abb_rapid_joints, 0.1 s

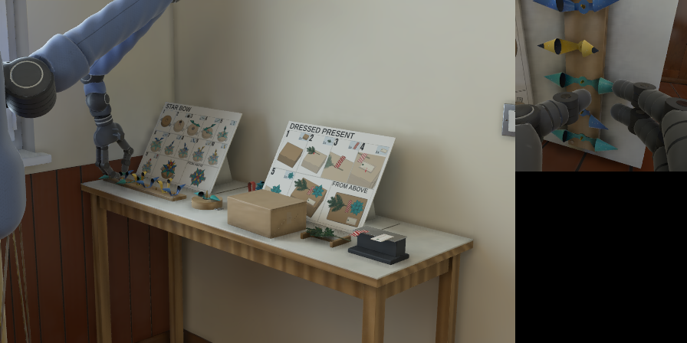R joints -38 133 15 131 -55 -8 32, 584 -477 62, 16 -24 -96, -52 80 -29, 23, tips 0 -23 176, 15 22 178, -15 22 178. Torso joints 609. Base. Camera -2056 -442 645, 96 -19 -22, -19 -98 1
MoveAbsJ [-38.3,133.1,15.4,131.2,-55.0,-8.3,31.7], vmax, fine, tool0;
g_MoveTo 22.6;
Set_thumb [0.0,-22.9,176.1];
Set_index [15.2,22.0,177.9];
Set_middle [-15.2,22.4,177.5];
Set_torso [609.4];
Set_base [0.0,0.0,0.0];

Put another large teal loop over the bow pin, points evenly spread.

MoveAbsJ [-38.3,133.0,15.3,131.2,-54.9,-8.4,31.3], vmax, fine, tool0;
g_MoveTo 22.5;
Set_thumb [0.0,-23.0,176.1];
Set_index [15.2,22.5,177.9];
Set_middle [-15.2,22.5,177.5];
